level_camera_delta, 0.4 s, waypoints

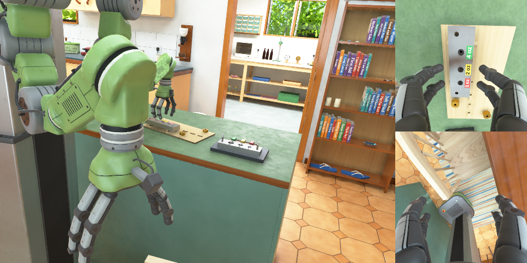R -92 308 370, 2 100 -1, -73 1 -69, 126, tips 18 -74 147, 18 74 147, -18 74 147, -18 -74 147. L -139 395 1345, -1 100 0, 57 1 82, 67, tips 18 41 146, 18 -41 146, -18 -41 146, -18 41 146. Base. Camera 474, 3 33 94, 100 -8 0

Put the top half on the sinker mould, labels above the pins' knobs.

R500500500 L500543498499500499501t500500500i500500500m500500500r500500500 B500500500
